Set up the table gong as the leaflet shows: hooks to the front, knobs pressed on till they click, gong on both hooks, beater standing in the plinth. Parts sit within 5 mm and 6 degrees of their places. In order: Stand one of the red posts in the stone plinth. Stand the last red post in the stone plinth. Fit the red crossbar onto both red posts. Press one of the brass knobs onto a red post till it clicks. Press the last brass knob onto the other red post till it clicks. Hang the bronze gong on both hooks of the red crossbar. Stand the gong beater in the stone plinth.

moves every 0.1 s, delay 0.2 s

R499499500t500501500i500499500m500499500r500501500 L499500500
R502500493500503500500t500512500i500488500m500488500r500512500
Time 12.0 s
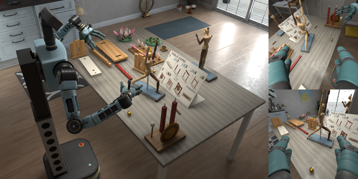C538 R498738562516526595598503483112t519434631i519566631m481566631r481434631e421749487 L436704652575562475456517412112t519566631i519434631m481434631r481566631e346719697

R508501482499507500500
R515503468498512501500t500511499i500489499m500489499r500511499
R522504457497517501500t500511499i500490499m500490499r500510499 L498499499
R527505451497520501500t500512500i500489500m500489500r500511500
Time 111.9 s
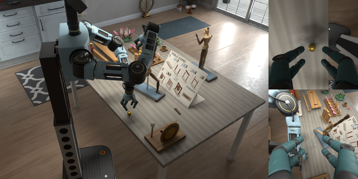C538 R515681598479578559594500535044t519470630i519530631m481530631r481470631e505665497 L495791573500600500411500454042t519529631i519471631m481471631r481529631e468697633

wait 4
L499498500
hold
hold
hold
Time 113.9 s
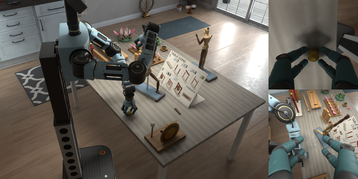C538 R515681598479578559594500535044t519470630i519530631m481530631r481470631e505665497 L495806574500600500411500455029t519524631i519478631m481478630r481522631e464704627

L499499500t500494500i500505500m500504500r500495500
L499499500t500494499m500504500
Lt500494499i500504500m500504500r500496500
Lt500495500i500504500m500504500r500496500
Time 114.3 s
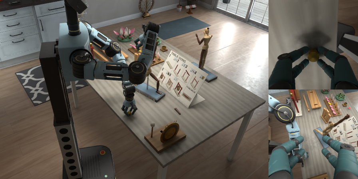C538 R515682598479578559594500535044t519470630i519530631m481530631r481470631e505665497 L495806574500600501411500455019t519518631i519483631m481482631r481517631e464704626

Lt500496500i500504500m500504500r500496500
Lt500496500i500504500m500504500r500496500
Lt500495500i500504500m500504500r500501500
Lt500501500i500505500m500499500
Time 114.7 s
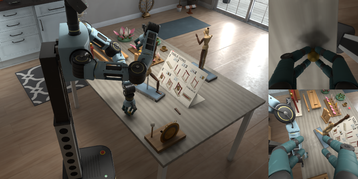C538 R515681598479578559594500535044t519470630i519530631m481530631r481470631e505665497 L495806574500600501411500455007t519511631i519488631m481487631r481513631e464704626

Li500505500m500499500
Lt500502500i500505500
Lt500496499i500504498m500505499r500495499
Lt500491496i500510494m500512495r500488495
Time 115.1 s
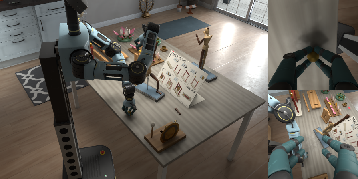C538 R515681598479578559594500535044t519470630i519530631m481530631r481470631e505665497 L495806574500600501411500455003t519510631i519492631m481487631r481513631e464704626

Lt500488495i500514492m500517493r500483493
Lt500492497i500511495m500512495r500487495
Li500510495r500489495
hold
